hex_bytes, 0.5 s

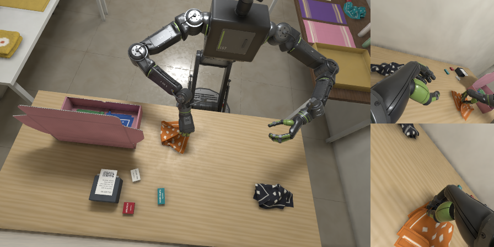R 112 1009 425, -2 100 -1, 26 0 -97, 0, tips 15 38 125, 22 50 125, 4 47 126, -13 47 121, -27 49 109. L 482 823 370, -91 41 9, 9 0 100, 32, tips 15 -23 124, 21 -70 125, 4 -71 125, -13 -71 122, -27 -73 109. Base. Camera 1082, 9 90 42, 100 -10 0

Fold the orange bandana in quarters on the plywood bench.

7977E65537997FB87FFFF800800800800800800800800800800800800800800800800800800800800800A98800800800800800800800800800800800800800800800800800800
